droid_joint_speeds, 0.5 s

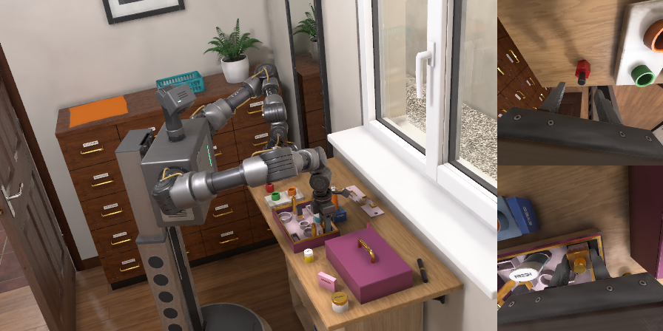R joints 106 7 -120 87 -62 17 -30, 557 -88 906, 0 0 -100, 36 -93 0, 35. L joints 114 42 -117 135 -70 25 2, 323 270 952, -34 -1 -94, 2 -100 0, 55. Torso joints 706. Camera 603 -1687 2047, -16 87 -47, 98 10 -15

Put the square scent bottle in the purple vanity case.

[-0.02, -0.01, -0.01, -0.02, 0.01, -0.01, -0.01, 1.00, 0.00, 0.00, 0.00, 0.00, 0.00, 0.00, 0.00, 0.50, 0.000]
